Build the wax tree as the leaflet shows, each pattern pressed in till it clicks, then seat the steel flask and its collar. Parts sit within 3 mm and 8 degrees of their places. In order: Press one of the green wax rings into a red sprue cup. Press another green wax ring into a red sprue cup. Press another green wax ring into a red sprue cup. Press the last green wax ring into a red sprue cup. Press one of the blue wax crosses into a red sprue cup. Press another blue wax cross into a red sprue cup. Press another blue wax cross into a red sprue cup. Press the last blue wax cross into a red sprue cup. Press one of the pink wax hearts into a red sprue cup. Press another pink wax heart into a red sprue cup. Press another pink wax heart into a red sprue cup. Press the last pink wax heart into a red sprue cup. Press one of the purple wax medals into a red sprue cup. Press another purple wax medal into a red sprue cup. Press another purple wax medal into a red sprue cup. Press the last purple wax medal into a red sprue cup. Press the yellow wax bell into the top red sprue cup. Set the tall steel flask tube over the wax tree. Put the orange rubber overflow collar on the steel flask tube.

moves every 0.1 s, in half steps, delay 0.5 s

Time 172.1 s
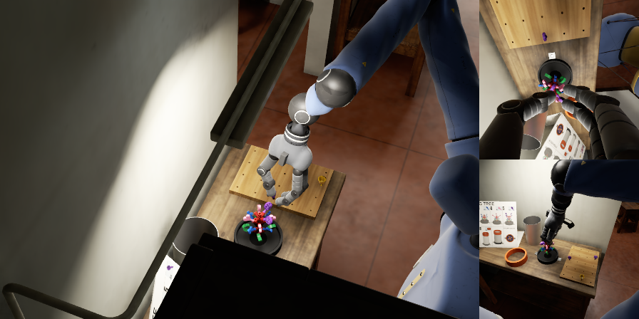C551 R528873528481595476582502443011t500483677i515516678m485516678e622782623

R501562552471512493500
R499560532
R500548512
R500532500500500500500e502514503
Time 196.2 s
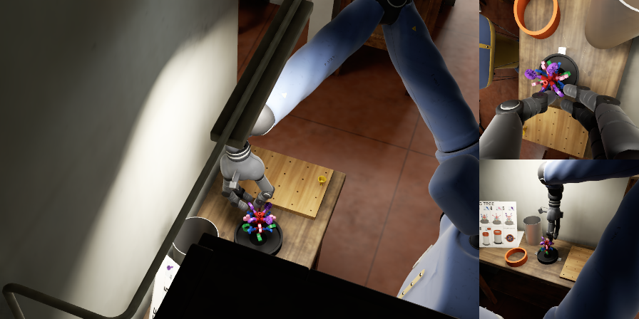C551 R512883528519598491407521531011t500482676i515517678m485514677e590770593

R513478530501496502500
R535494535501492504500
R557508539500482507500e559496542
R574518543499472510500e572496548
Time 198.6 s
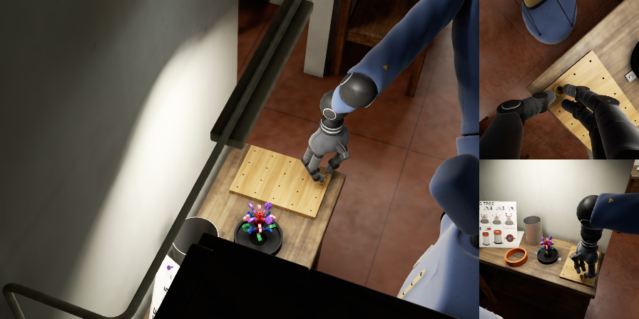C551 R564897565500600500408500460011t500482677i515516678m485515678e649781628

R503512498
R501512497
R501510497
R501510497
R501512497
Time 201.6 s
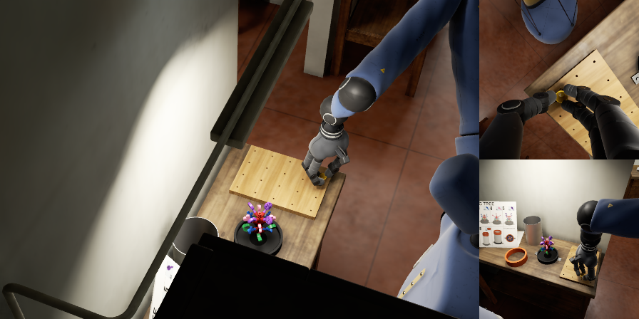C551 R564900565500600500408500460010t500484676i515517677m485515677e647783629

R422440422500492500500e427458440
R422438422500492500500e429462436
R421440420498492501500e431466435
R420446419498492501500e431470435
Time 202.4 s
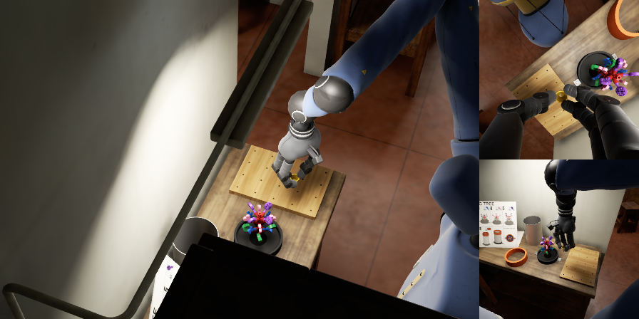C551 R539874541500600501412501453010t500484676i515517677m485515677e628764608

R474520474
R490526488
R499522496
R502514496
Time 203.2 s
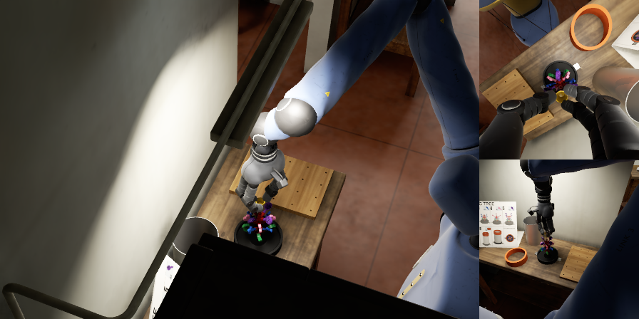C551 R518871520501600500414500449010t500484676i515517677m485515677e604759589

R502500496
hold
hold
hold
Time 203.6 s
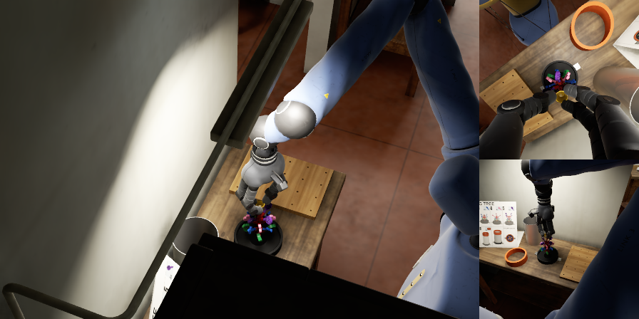C551 R518874520500600500414500449010t500484676i515517677m485515677e602761590

hold
R499500498501500497500t500526487i500478491
R500500500499500496500
R501504497e497502499
R501506497
R501510497
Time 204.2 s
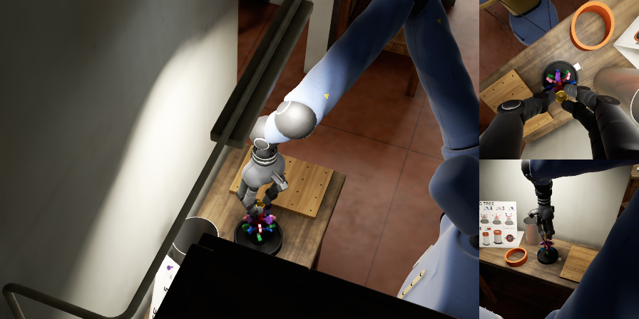C551 R518874520500600500414500449010t500484676i515517677m485515677e602761590

R501512497
R501508497
hold
hold
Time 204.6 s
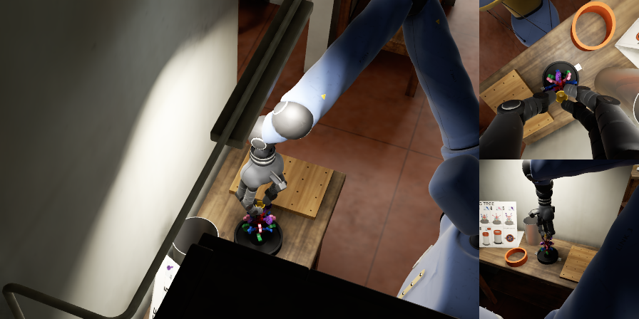C551 R518875521502600499414501449010t500484676i515517677m485515677e602761590

R501506497
R501512497
R502516499
R501520497
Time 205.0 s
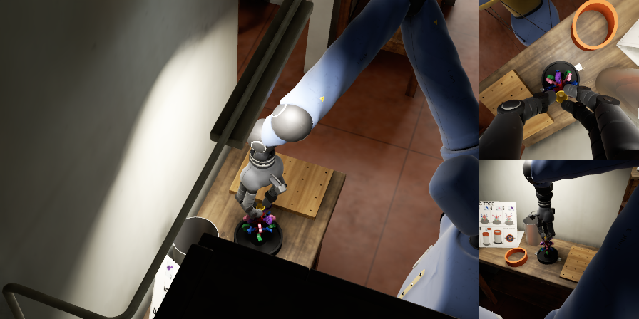C551 R518877521502600499414501449010t500484676i515517677m485515677e601762590

R499518498
hold
R499508498
R499502498
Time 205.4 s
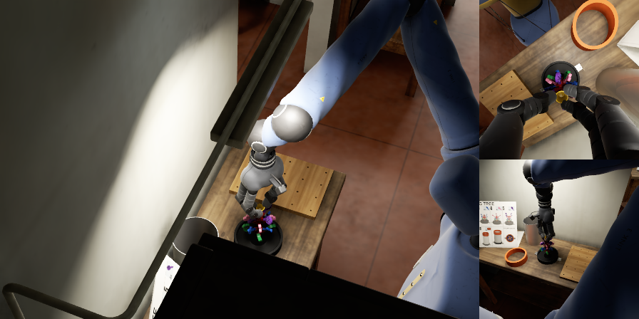C551 R518877520502600499414501449009t500484675i515517677m485514677e600762591

R499500498
R501498497
hold
hold
R501498497
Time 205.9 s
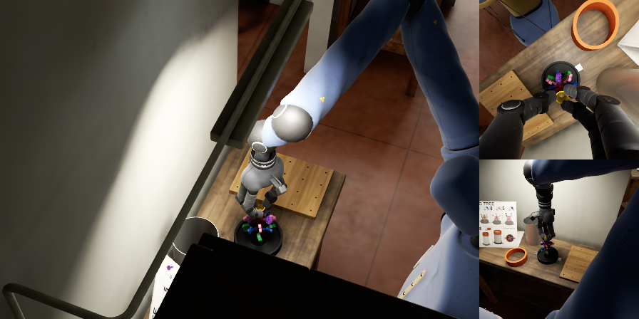C551 R518878521502600499414501449008t500485675i515517677m485514677e600763591

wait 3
R501498497t500522490i500482493m500482493
Rt500509496i500492497m500492497
Rt500499500i500501500m500501500
Rt500498500i500502500m500502500
Rt500497500i500503500m500503500
Rt500497500i500504500m500504500
Rt500493500i500506500m500508500
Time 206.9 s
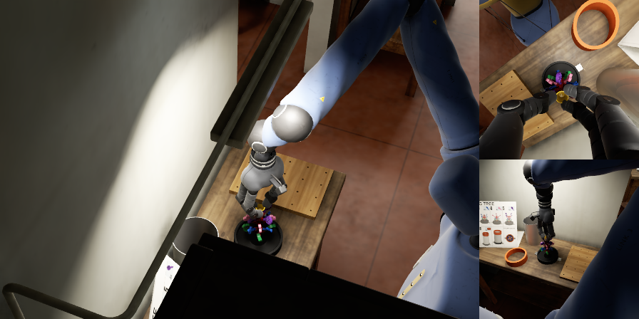C551 R518878521502600499414501449009t500484675i515517678m485515678e600763591

Rt500493501i500506500m500509500
Rt500492501i500503500m500506500
Rt500495501m500502500
Rt500499500i500499500
R501486497t500501500
R501472497
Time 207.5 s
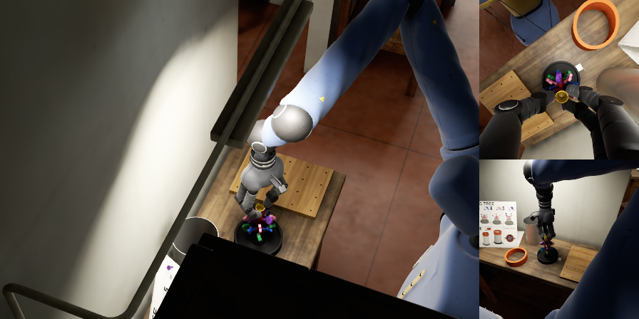C551 R518878521502600499414501449018t500480675i515522678m485519678e600763591

R501460497
R501456497
R501468497
R501486497
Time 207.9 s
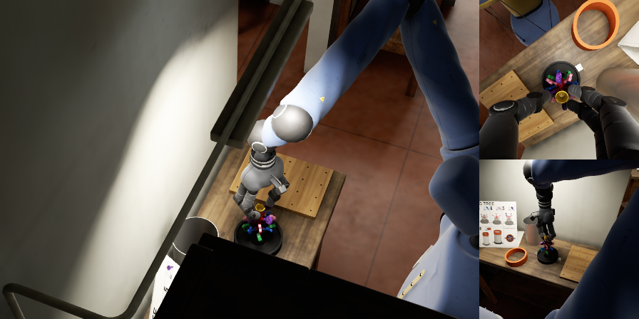C551 R518878521502600499414501449030t500473676i515525678m485525678e600763591

hold
hold
hold
hold
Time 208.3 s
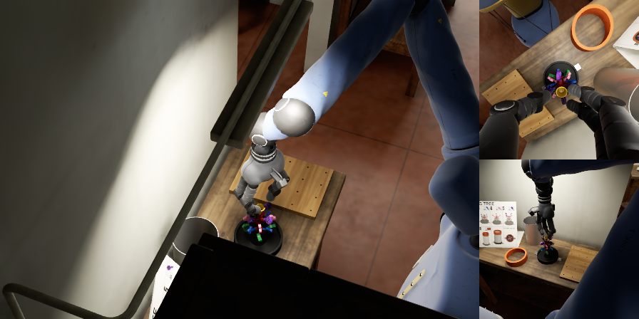C551 R518871521502600499414501449028t500474676i515525678m485525678e603760590

hold
R499500496
hold
hold
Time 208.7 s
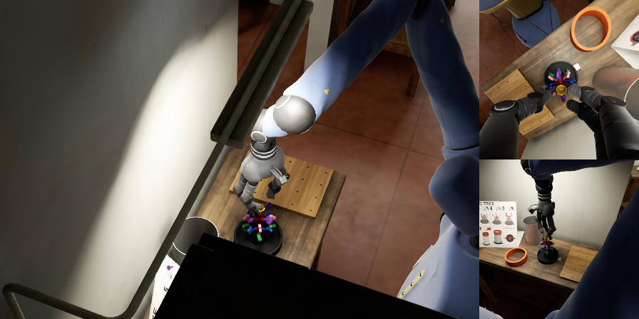C551 R518869521502600499414501449028t500474676i515525678m485525678e604760589

hold
R496486493500496500500t500492500i500508500m500507500e504494492
R490476488499490503500t500484500i500516500m500516500e505488485
R485472484501476504500t500477500i500523500m500523500e505486482
R482474483501460504500t500474500i500526500m500527500e504486481
R480476484500446507500t500473500i500528500m500528500e508484480
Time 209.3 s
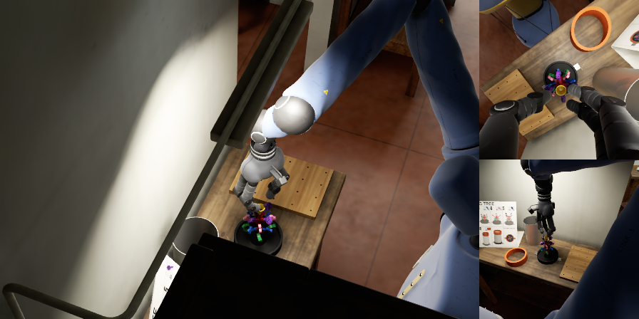C551 R518869521502600499414501449028t500474676i515525678m485525678e603760589

R481478486501434509500t500472500i500528500m500528500e515482483
R483482485502428511500t500481500i500522500m500521500e515484483
R483484485505428511500t500486500e513484484
R482486483505426511500e512484482
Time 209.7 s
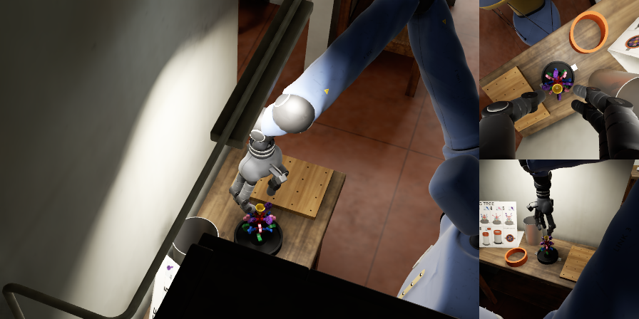C551 R516866519501600499419500441056t500460676i515538678m485538678e604757586

R482488483508424512500e512486482
R480490484508424512500t500501500e512486482
R480492484509426511500t500501500e511486483
R480494484510426512500e508488483
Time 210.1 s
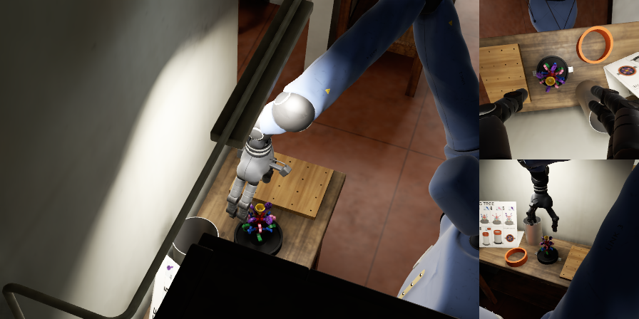C551 R511862516496600499454497411121t500428677i515571679m485571678e607753581

R481498482512426511500e510488482
R481498482512426511500e508488480
R481498482515428512500
R480500484515428512500e497496492
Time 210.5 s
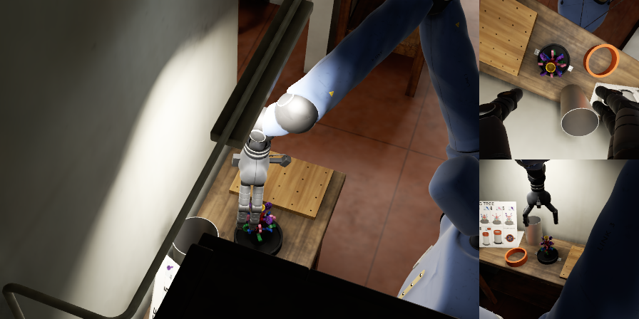C551 R507859513488599499508500400132t500421677i515576679m485576678e610750577

R480502484518428512500e486510512
R480504484519428511500
R482504483519428511500
R482502480522428512500e496498491
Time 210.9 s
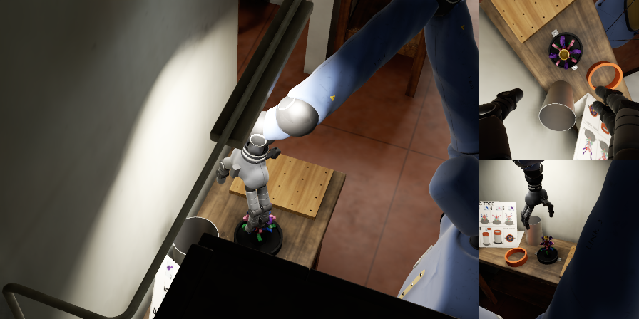C551 R502859510482598499559510420131t500422677i515576679m485576678e611746571

R482502483522428512500e486508504
R480502484524430511500e487506502
R478504485524430511500e495496489
R481504482527430511500e498492479
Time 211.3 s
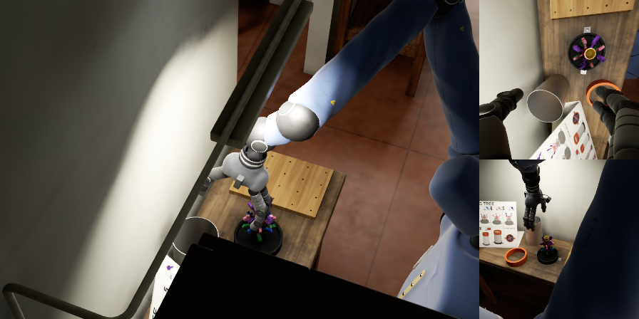C551 R498860508474597499590524463131t500422677i515576679m485576678e610746570

R481502482529430512500e485508503
R481502482529430512500e484512508
R480506487529432512500e491502494
R480504484531432511500e499490477
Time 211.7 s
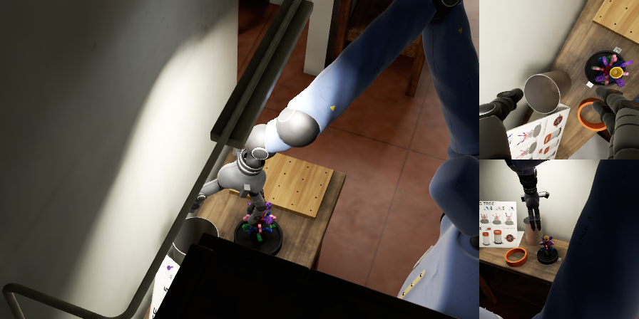C551 R493861505467595499593532517131t500422677i515576679m485576678e608746568

R481504482534432511500e487502492
R480504480531438511500e477514508
R476506482528444510500e477510498
R472506480524454508500
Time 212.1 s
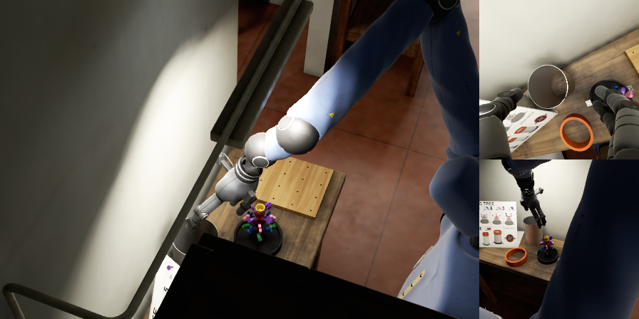C551 R489862501460592499568530567131t500422677i515576679m485576678e606746566

R472508475519466507500
R477510479512482504500
R484510487504494502500
R493504493
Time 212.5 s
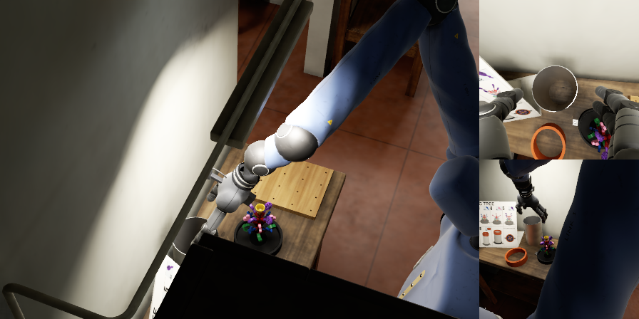C551 R484863498454589499525514596131t500422677i515576679m485576678e604746564

hold
hold
hold
R499498496
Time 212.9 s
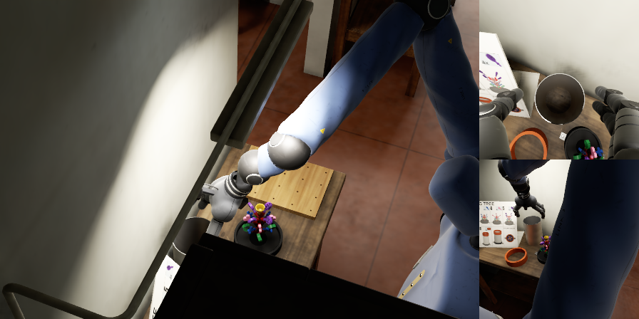C551 R478865495450587500499500600131t500422677i515576679m485576678e600746559

hold
hold
hold
R503510501500498500500
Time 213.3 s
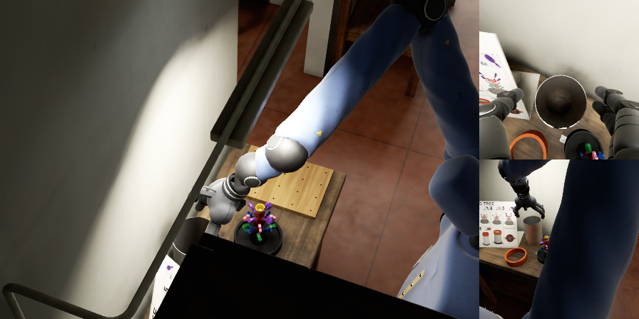C551 R477866494450587499499500600131t500422677i515576679m485576678e599747559

R504526502
R503540505
R501548502502500499500
R502554499e470516498
R503552498e470516498
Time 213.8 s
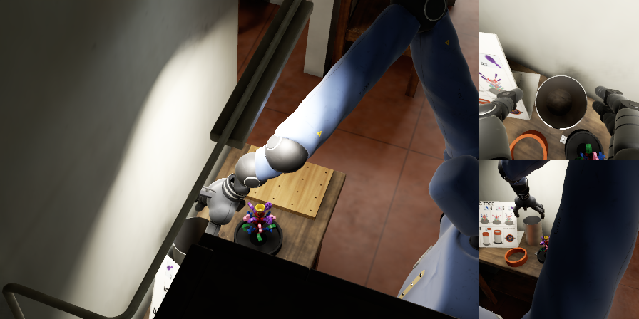C551 R477866494450586499499500600131t500422677i515576679m485576678e599747559

R503542498e475516502
R501532497e478514503
R501518497
hold
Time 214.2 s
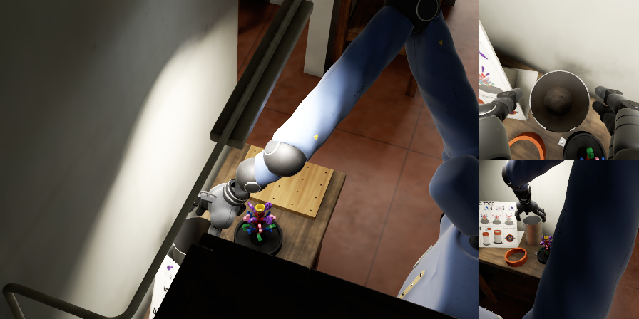C551 R477874495450587499498500600131t500422677i515576679m485576678e595750560

hold
Rt500504500i500497500m500496500
Rt500505500i500496500
Rm500495500
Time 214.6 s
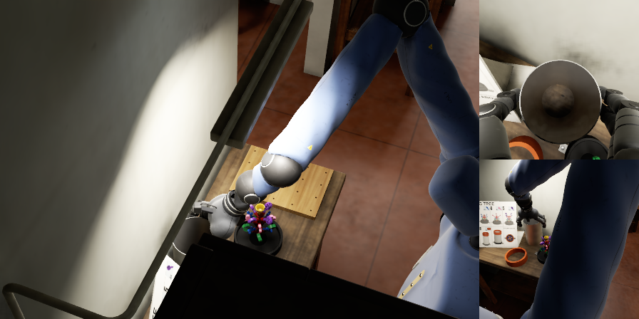C551 R477884495450587499498500600131t500422677i515576679m485576678e590752560

Rt500503500i500496500m500495500
Rt500502500i500496500m500495500
Rt500502500i500496500m500495500
Rt500503500i500496500m500495500
